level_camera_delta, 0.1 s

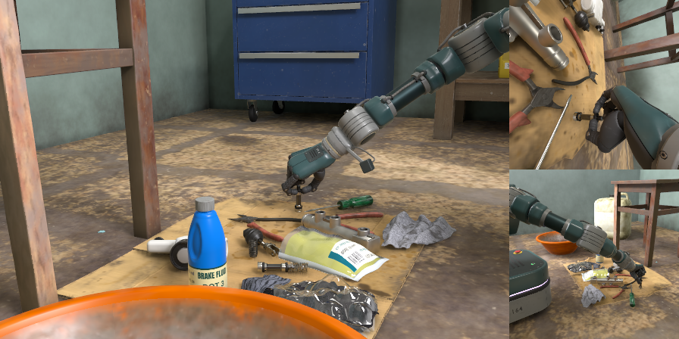R 97 375 1275, -23 84 49, -92 -2 -38, 4, tips 17 33 105, 19 59 106, 6 45 63, -10 43 56, -22 42 51. Camera 424, 0 24 97, 100 2 0

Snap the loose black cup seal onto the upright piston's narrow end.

R500501500500500500496t500504499i500495499m500500501r500500500l500500500
